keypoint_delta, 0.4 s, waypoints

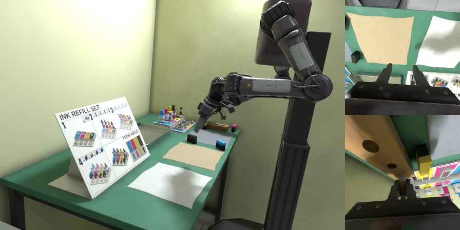R 243 440 1719, -55 71 45, -64 -1 -77, 16. L 147 329 1102, -31 94 14, -40 0 -92, 55. Base. Camera 499, 2 25 97, 100 -9 0

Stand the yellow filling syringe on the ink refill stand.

R500490501497500496503500502 L500500500 B500500500
